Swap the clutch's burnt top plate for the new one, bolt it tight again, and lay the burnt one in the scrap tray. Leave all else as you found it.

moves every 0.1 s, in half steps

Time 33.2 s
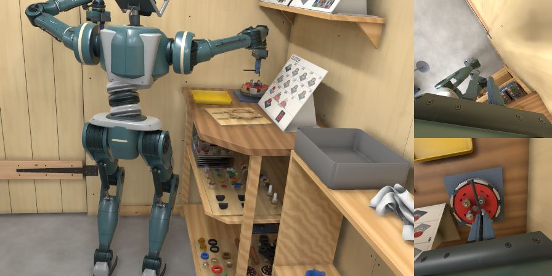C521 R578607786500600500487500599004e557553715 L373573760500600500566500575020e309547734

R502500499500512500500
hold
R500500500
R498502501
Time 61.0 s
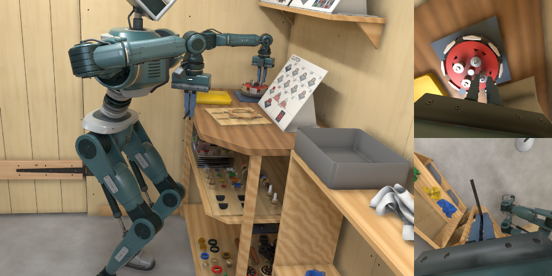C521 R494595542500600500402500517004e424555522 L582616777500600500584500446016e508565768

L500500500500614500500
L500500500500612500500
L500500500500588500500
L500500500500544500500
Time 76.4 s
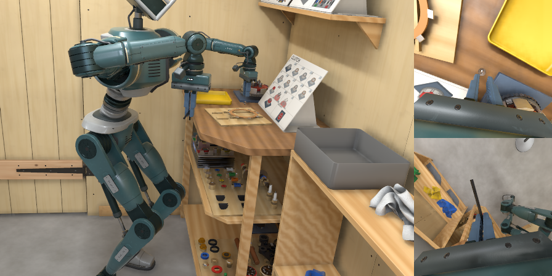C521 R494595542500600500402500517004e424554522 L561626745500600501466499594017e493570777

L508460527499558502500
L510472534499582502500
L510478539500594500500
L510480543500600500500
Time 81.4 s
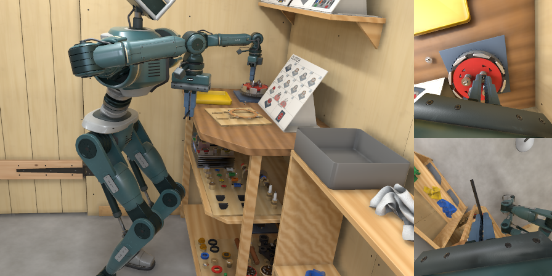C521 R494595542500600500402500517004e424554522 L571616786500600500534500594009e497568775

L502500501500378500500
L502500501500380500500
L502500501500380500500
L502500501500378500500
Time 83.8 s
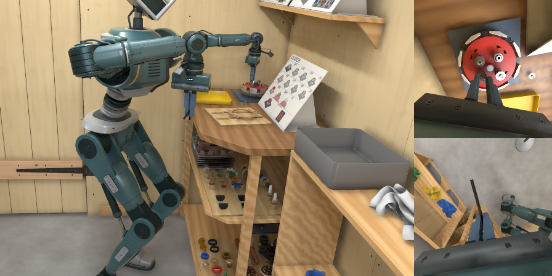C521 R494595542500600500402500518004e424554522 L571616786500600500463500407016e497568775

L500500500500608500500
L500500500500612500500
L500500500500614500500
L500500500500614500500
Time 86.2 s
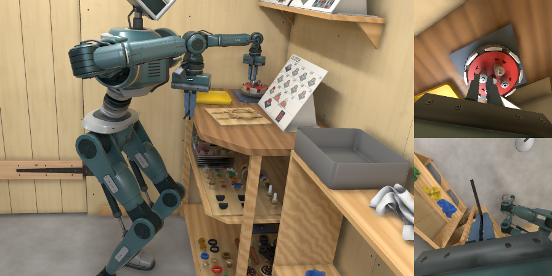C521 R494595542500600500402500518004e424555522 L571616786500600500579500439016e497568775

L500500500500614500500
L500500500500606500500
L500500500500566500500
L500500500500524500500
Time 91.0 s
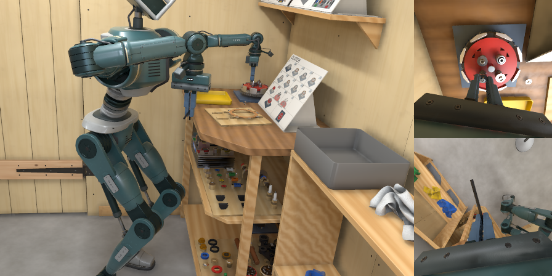C521 R494595542500600500402500517004e424554522 L571616786500600500485500401016e497569775

L500498500500546500500
L500500500500588500500
L500500500500608500500
L499500502500612500500
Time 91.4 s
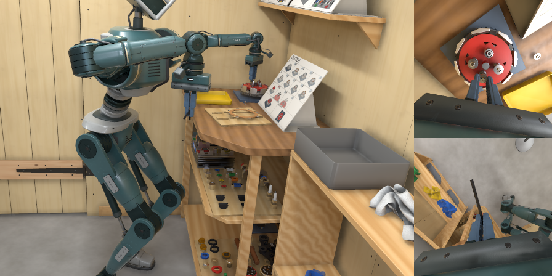C521 R494595542500600500402500517004e424554522 L571615786500600500430500429016e498569775

L500500500500614500500
L500500500500614500500
L500500500500614500500
L500500500500614500500
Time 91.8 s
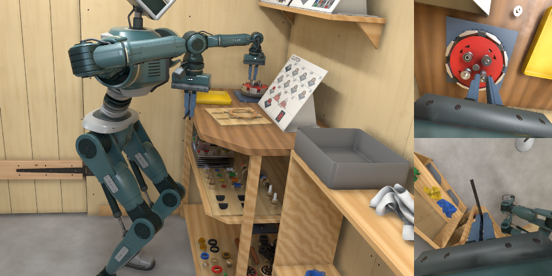C521 R494595542500600500402500518004e424554522 L571615786500600500400500504016e498569775

L500500500500612500500
L500500500500612500500
L500500500498614499500
Re500502500 L502500501499614497500e497492501
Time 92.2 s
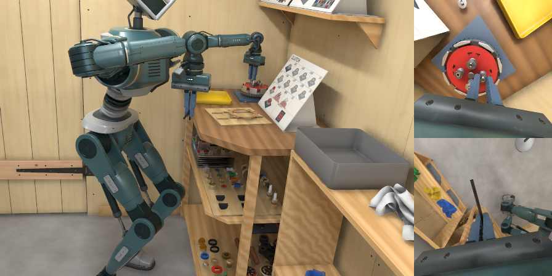C521 R494595542500600500402500517004e424554522 L571615786500600499436500577016e498570775

L502500501501612498500
L500500500500612500500
L498502499500614500500
L500500500500614500500
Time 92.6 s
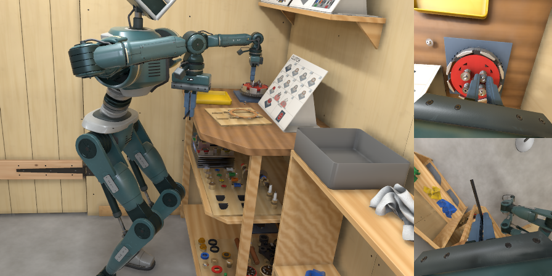C521 R494595542500600500402500518004e424554522 L571615786500600500514500599016e498569775

L500500500500612500500
L500500500500612500500
L500500500498614499500
L500500500498614499500
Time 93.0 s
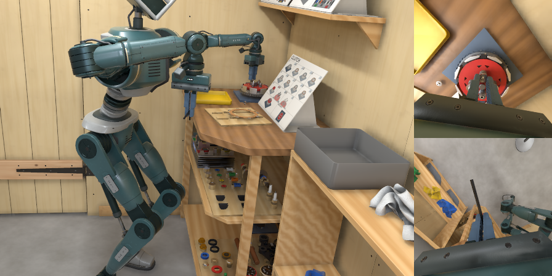C521 R494595542500600500402500518004e424554522 L571615786500600500583500556016e498569775

L500500500500614500500
L500500500501614498500
L500500500501612498500
L500500500500612500500
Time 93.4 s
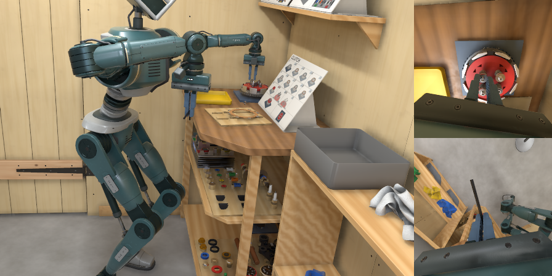C521 R494595542500600500402500518004e424554522 L571615786500600500597500477016e498569775

L500500500500614500500
L500500500500614500500
L499500502500612500500
Re500502500 L500500500500606500500e500492500
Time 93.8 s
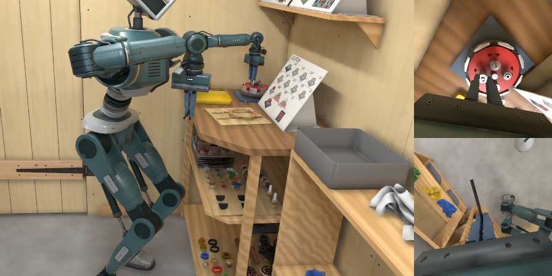C521 R494595542500600500402500518004e424554522 L571615787500600500557500418016e498570775

L500500500500568500500
hold
hold
hold
L500500500500500500484
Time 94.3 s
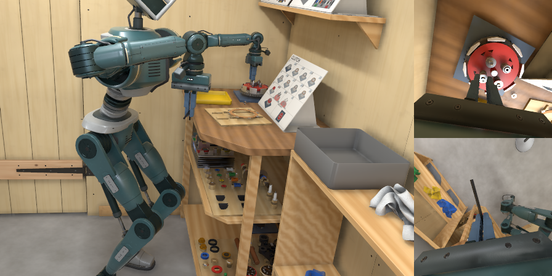C521 R494595542500600500402500518004e424555522 L571615787500600500530500405016e498568775

hold
hold
hold
L500500500500474500500
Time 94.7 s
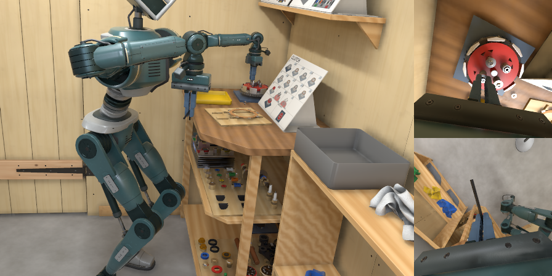C521 R494595542500600500402500518004e424555522 L571615786500600500530500405009e498568775

L500500500500430500500
L500500500500398500500
L500500500500388500500
L500500500500388500500
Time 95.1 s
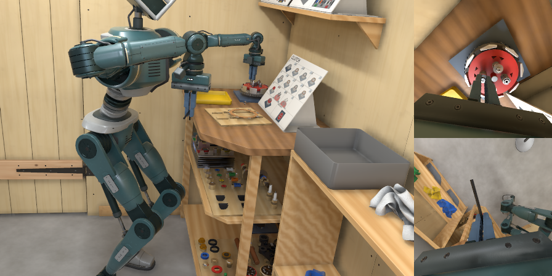C521 R494595542500600500402500518004e424555522 L571615786500600500581500442009e497569775

L500500500499388502500
L500500500499388502500
L500500500500386500500
L500500500500386500500
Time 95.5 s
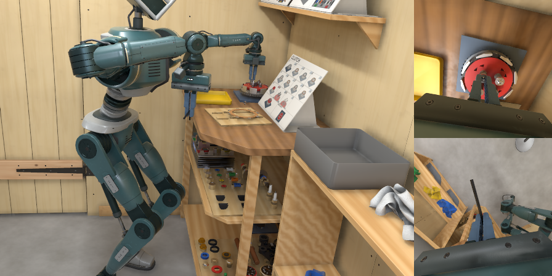C521 R494595542500600500402500518004e424555522 L571615787500600500598500521009e498569775

L500500500500386500500
L503500499500386500500
L503500499499388502500
L502500501499388502500
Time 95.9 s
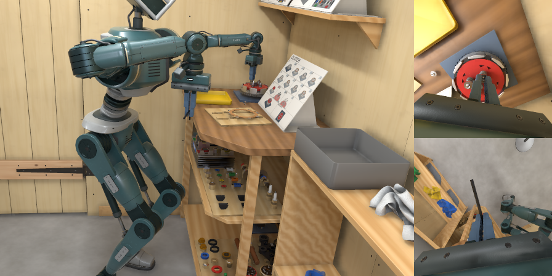C521 R494595542500600500402500518004e424555522 L571615786500600500550500586009e498569775

L502500501500386500500
Re500502500 L502500501502386501500e497494501
L502500501502386501500
L502500501502386501500
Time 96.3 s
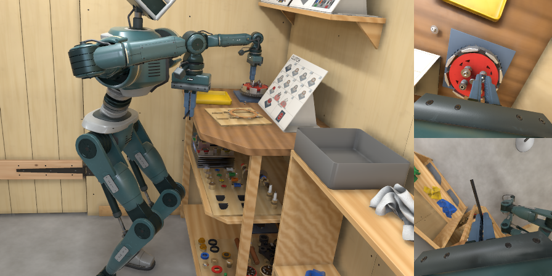C521 R494595542500600500402500518004e424555522 L571615786500600499470500595009e498569775

L502500501500388500500
L502500501500388500500
L502500501502386501500
L502500501502386501500
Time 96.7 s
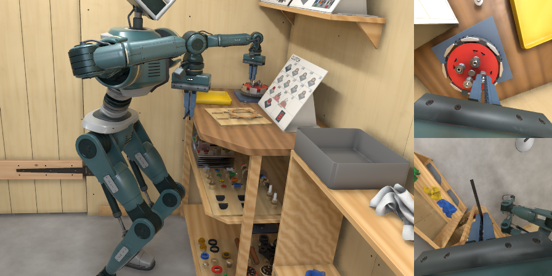C521 R494595542500600500402500518004e424555522 L571615786500600499409500542009e498569775

L502500501500386500500
L502500501500386500500
L502500501500388500500
L502500501500388500500
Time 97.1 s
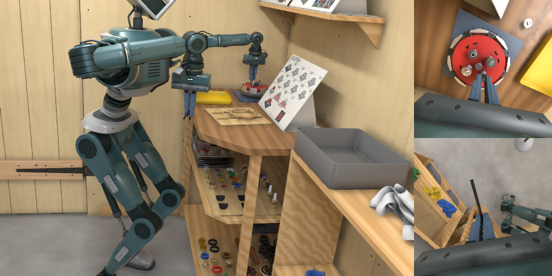C521 R494595542500600500402500518004e424555522 L571615786500600500408500461009e498569775

L500498500500386500500
L500496500499386502500
Re500502500 L499496502499386502500e503492499
L500498500500412500500
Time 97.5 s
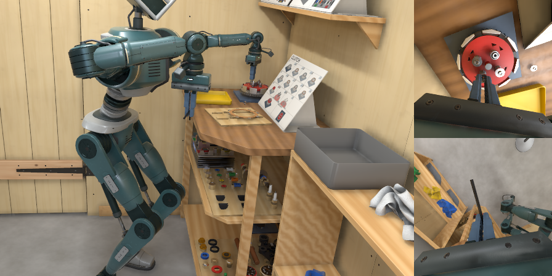C521 R494595542500600500402500518004e425555522 L571615786500600500467500405009e498569775

L500498500500456500500
hold
hold
L500486500
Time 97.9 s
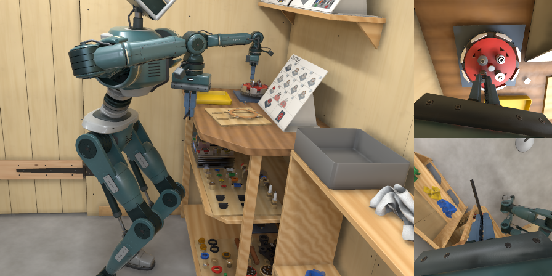C521 R494595542500600500402500518004e425555522 L571614786500600500486500401009e498569775

L498470499
L498454495
L494450489500506500500
L488466478500536500500
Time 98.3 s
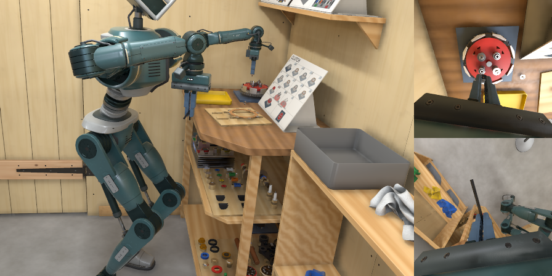C521 R494595542500600500402500518004e425555522 L571606785500600500485500401009e498567775

L483492469502570501500
L478514460500590500500
L474524454500598500500
L471528449500600500500
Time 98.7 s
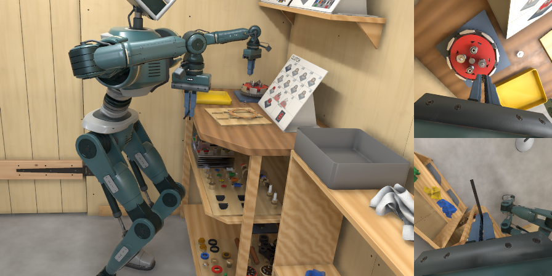C521 R494595542500600500402500518004e425555522 L566607777500600500431501428009e493568778

L472530447499600502500
L471532449499600502500
L471532449498600499500
L470530448498600499500
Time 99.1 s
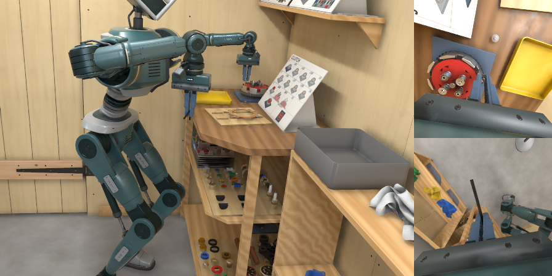C521 R494595542500600500402500518004e425555522 L560614766500600500400500493009e487569780

L470530446500600500500
L472532447500600500500
L471532449499602502500
L472532452499602502500
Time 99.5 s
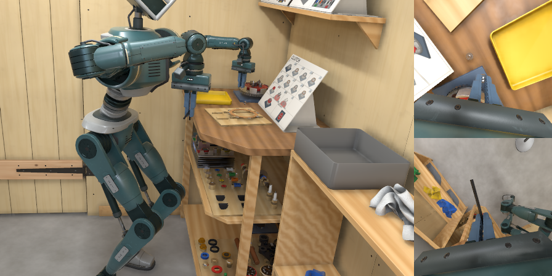C521 R494595542500600500402500518004e425555522 L554621755500600500422500563009e484569781

L476532458498594499500
L483540469498564499500
L489548480500532500500
L496544490500512500500
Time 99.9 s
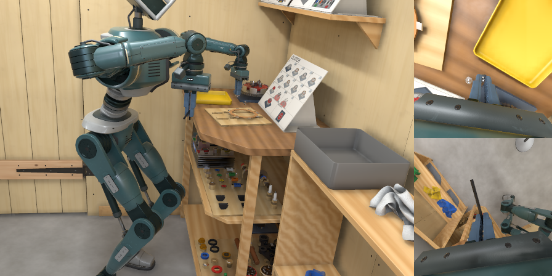C521 R494595542500600500402500518004e425555522 L550629748500600500461500592009e483569781

L500536496
L500526500
L499520502
L500512500
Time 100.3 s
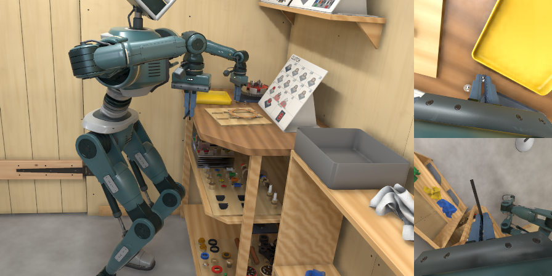C521 R494595542500600500402500518004e425555522 L550635747500600500463500593009e483570781

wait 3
L500502500
hold
hold
L500500500500500500510
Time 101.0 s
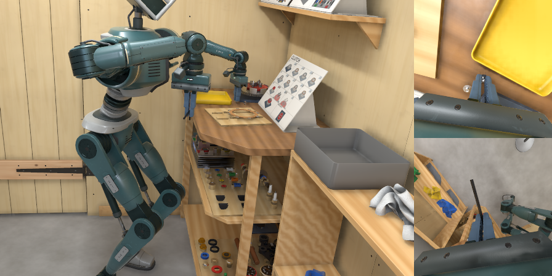C521 R494595542500600500402500518004e425555522 L550635747500600500463500593009e484570781

L500498500500500500508
L500498500
L500494500
L500484500
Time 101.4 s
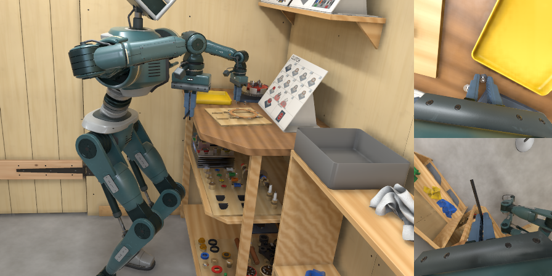C521 R494595542500600500402500518004e425555522 L550635747500600500463500593017e483570781

L500470500
L500450500
L502436501
L507428509
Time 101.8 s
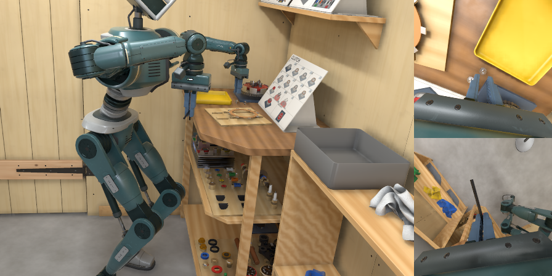C521 R494595542500600500402500518004e425555522 L550623748500600500463500593017e483569781

L516430520499504502500
L522448526499528502500
L523470529500556500500
L524484532500578500500
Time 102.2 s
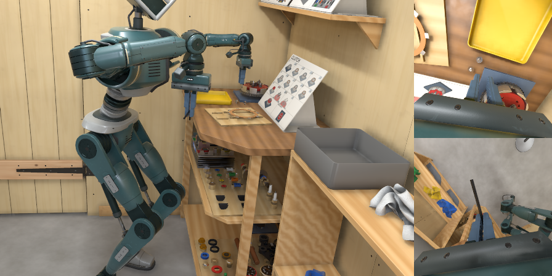C521 R494595542500600500402500518004e425555522 L554613753500600500489500599017e485569781

L524488532500592500500
L527490533500600500500
L530494538501600498500
L532496542501600498500
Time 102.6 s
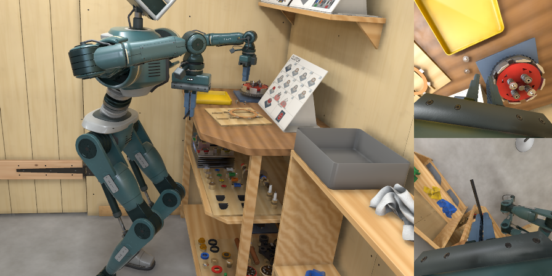C521 R494595542500600500402500518004e425555522 L560612761500600500557500582017e488569780

L536498543500600500500
L535498545500600500500
L537498546500602500500
L537498546501602498500
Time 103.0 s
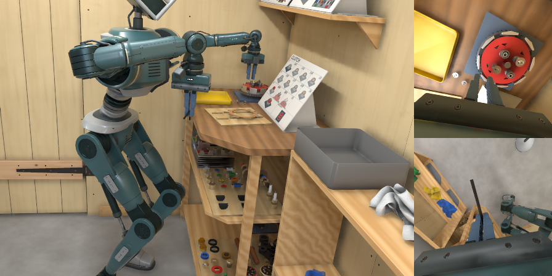C521 R494595542500600500402500518004e425555522 L568611771499600500598501522017e494570777

Re502500501 L537500546501600498500e530496484
L535498547501600498500
L537496546501600498500
L535500545500600500500
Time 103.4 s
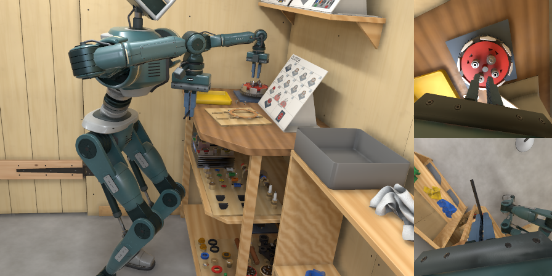C521 R494595542500600500402500518004e425555522 L576611781500600500587500451017e501569773

L534500542500596500500
L528498536501578498500
L522498526501558498500
L512500514501532498500
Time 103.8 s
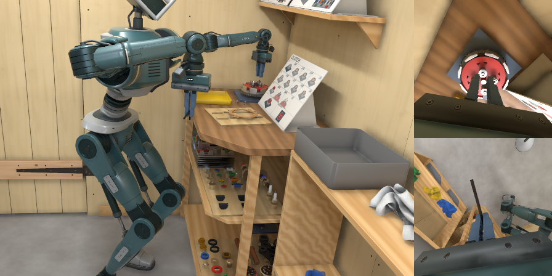C521 R494595542500600500402500518004e425555522 L581611787500600499554500416017e510568767

hold
hold
hold
L499510502502506501500
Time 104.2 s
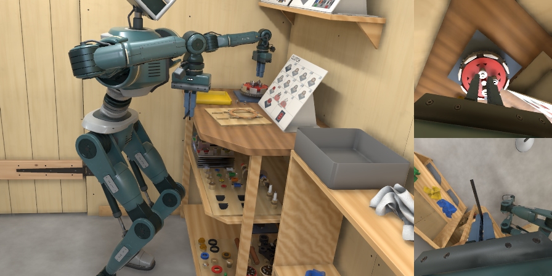C521 R494595542500600500402500518004e425555522 L581611788500600500550500413017e510568766

L499520502502514501500
L500524500
L500520500
L500512500
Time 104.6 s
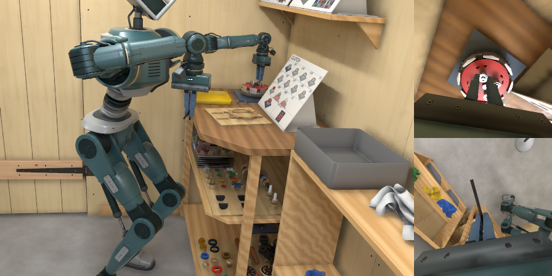C521 R494595542500600500402500518004e425555522 L581616788500600501544501410017e510570767

L500504500
hold
hold
L500500500500500500483
hold
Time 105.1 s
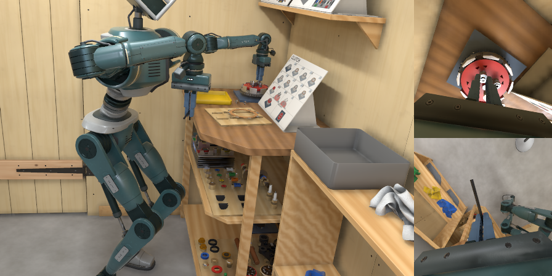C521 R494595542500600500402500518004e425555522 L581616788500600500544500410010e510570767

hold
hold
L500500500500492500500
L500500500500452500500
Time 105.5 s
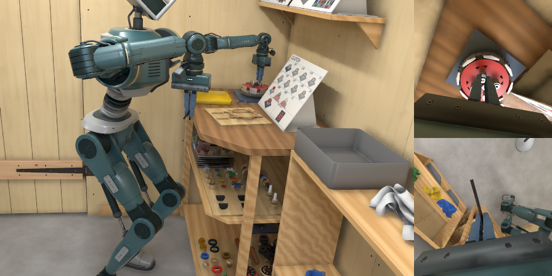C521 R494595542500600500402500518004e425555522 L581616788500600500550500413008e510570767

L500500500500406500500
L500500500500384500500
L500500500500380500500
L500500500500378500500
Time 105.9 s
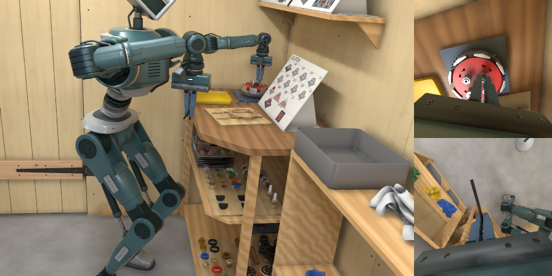C521 R494595542500600500402500518004e425555522 L581616788500600500598500479007e510570767

L500500500500378500500
L500500500500378500500
L500500500500378500500
L500500500500378500500e499496502
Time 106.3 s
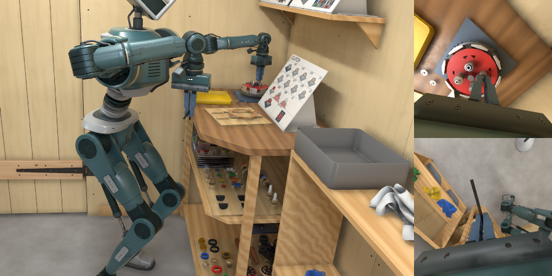C521 R494595542500600500402500518004e425555522 L581616788500600500577500563007e510571767

L500500500500378500500
L502500501500378500500
L502500501500378500500
L502500501500378500500
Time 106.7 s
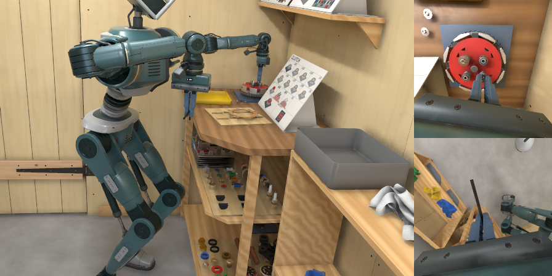C521 R494595542500600500402500518004e424555522 L581616788500600500499500600008e510570767

L502500501500378500500
L502500501500378500500
L502500501500380500500
L502500501500380500500
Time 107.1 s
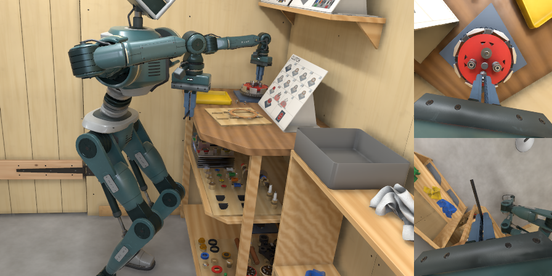C521 R494595542500600500402500518004e424555522 L581616787500600500422500562008e510571767

L501500503502378501500
L501500503502378501500
L501500503500378500500
L501500503500378500500
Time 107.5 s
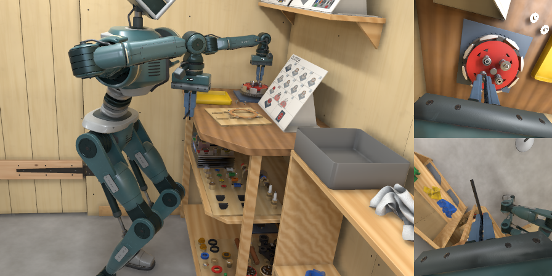C521 R494595542500600500402500518004e424555522 L581616787500600500402500478008e510571767

L501500503500378500500
Re499500502 L499500502502378501500e500494500
L499500502502378501500
L499500502500378500500
